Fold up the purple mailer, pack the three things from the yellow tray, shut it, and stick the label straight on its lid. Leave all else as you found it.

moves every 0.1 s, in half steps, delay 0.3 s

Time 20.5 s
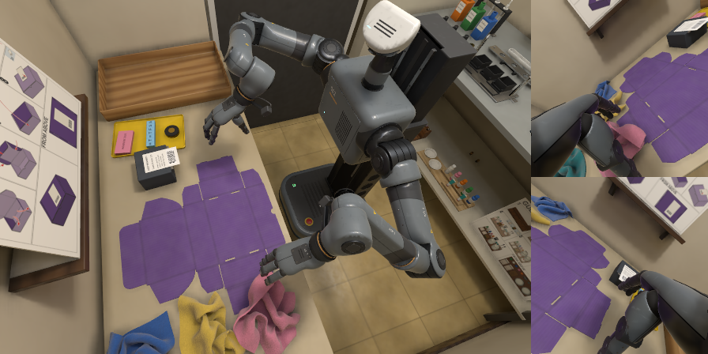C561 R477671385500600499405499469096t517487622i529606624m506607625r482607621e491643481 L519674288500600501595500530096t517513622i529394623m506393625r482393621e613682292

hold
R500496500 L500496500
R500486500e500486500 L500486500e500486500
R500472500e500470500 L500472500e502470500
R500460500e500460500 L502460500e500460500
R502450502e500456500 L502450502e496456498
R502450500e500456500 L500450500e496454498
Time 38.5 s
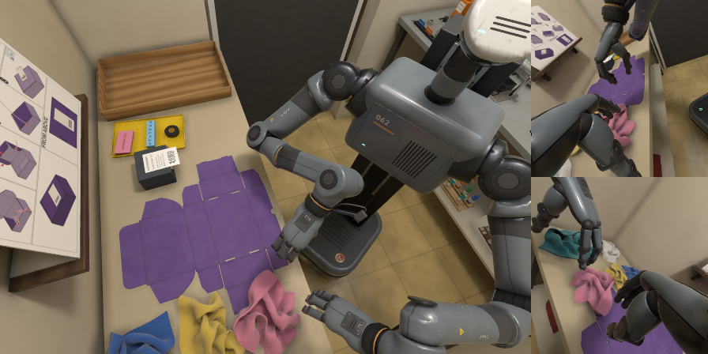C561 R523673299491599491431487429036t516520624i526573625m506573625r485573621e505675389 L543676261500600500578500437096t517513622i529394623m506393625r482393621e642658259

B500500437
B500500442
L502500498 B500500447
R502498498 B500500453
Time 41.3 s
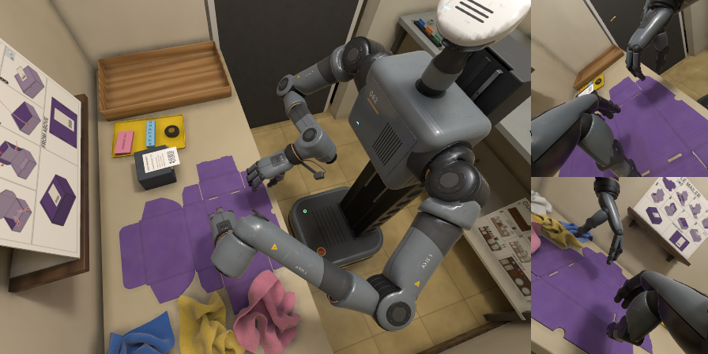C561 R506690349471595491409470471036t516520624i526573625m506573625r485573621e532679446 L481686310501600500538499408096t517513622i529394623m506393625r482393621e570659265

R494536498 L426550510
R494524500 L432548508500498502500
R498516500 L458544505
Rt501497500 L484544500
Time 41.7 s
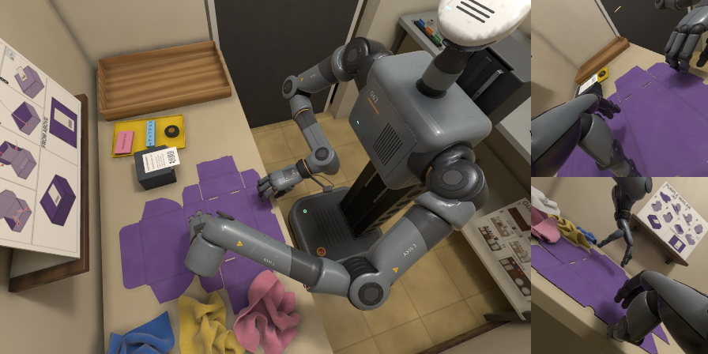C561 R512704347461591487414459471036t516520624i526573625m506573625r485573621e536681449 L465697312501600500540500408096t517513622i529394623m506393625r482393621e558658275

R494514500502500500500t501495501 L494544498
Rt501494501 L498542498
Rt501493501 L498526498
hold
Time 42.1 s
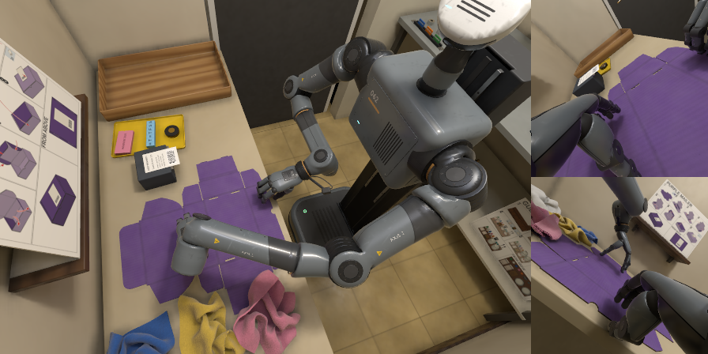C561 R512706347462591486413459471032t516524623i526573625m506573625r485573621e536681450 L456707313501600500540500409096t517513622i529394623m506393625r482393621e550656284

Rt501491502
R494512500 L498514500
R496510502500500502500t502490502 Lm500500501
R498496506498494506500t502489502 L498512500
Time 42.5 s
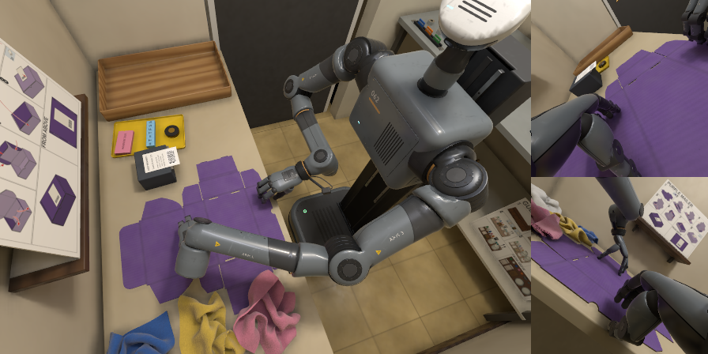C561 R512706347462591486414459470032t516524623i526573625m506573625r485573621e536681450 L456711313499600501541501409096t517513622i529394623m506393624r482393621e551657285

R502480510496488510500t501488501 L498512502
R504468514496488512500 L500514508496496496500
R504464512496488512500t499501499e489474528 L502514516496492496500m500499501
R502478508t499506499 L505514522498492496500
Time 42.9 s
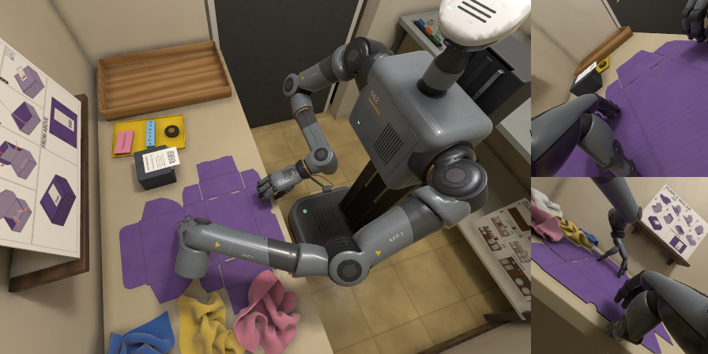C561 R512705347459590484416456468039t518518625i526573625m506573625r485573621e536680451 L456711313499600501540502409096t517513622i529394623m506393624r482393621e551657285

R498494502498498502500 L507514522498494496500m500497501
Rt499504500 L506514514496496496500m500496501
Rt500502500
Lm500496500
